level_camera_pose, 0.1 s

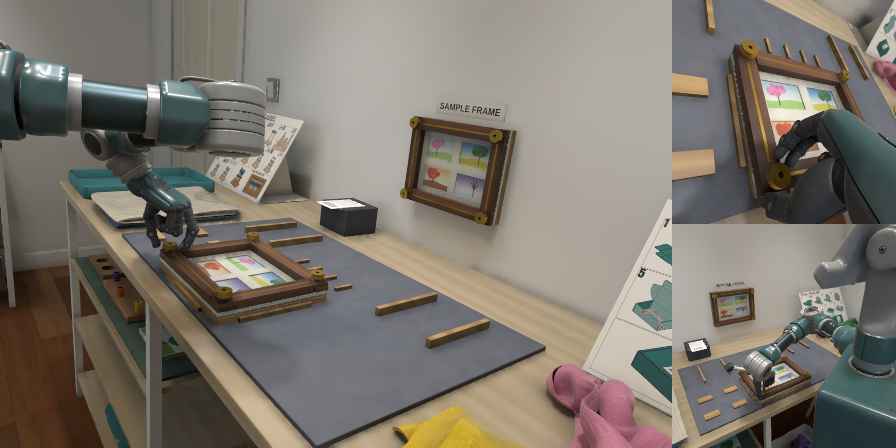R -291 324 907, 0 100 0, 100 0 -2, 35, tips 15 22 124, 24 72 125, 6 72 125, -10 40 66, -21 39 59. Base. Camera 1188, 3 27 96, 100 -10 0
R427581477500600500600500498035t500500500i500500500m500500500r500500500l500500500 B500500500

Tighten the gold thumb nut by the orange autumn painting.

R427581476500600500595500532035i499500500
